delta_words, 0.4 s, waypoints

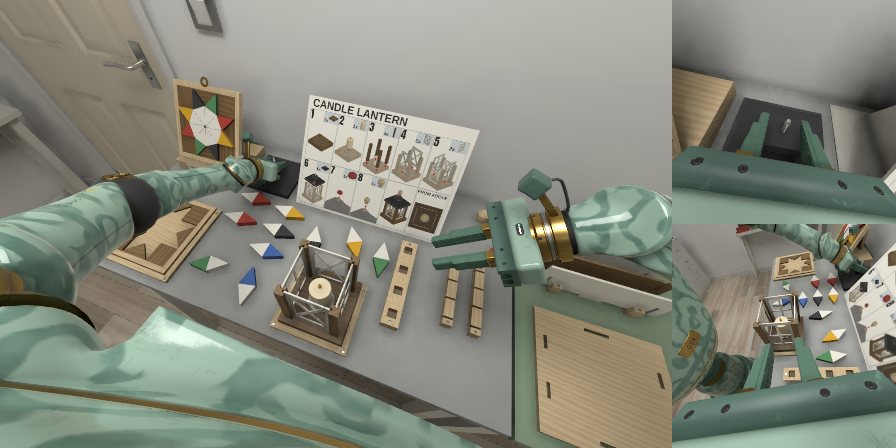R 162 371 215, -81 57 15, 19 1 98, 29. L -188 589 661, 30 53 80, 93 0 -36, 40. Base. Head 21 54. Camera 1447, 0 81 59, 100 0 0

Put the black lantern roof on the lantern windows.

R right 0 L up 6 tipaway 0 close 39 B500500500 E500500
